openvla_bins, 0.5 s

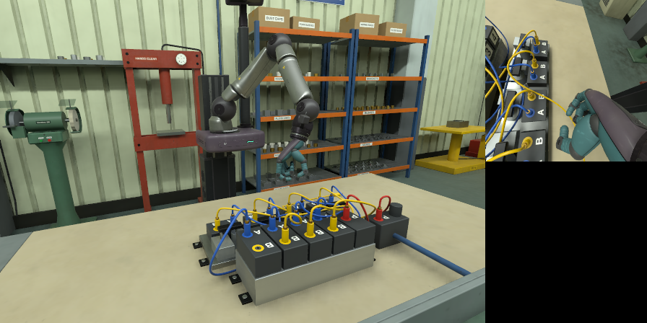R 175 63 836, 32 94 -7, -92 33 20, 10, tips 17 29 107, 17 65 108, 6 44 74, -10 40 66, -21 40 59. Base. Camera 1212, -3 -97 -25

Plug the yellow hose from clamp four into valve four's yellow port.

169 126 160 182 174 120 25 128 128 128 128 128 128 128 128 128 128 128 128 128 128 128 128 128 128
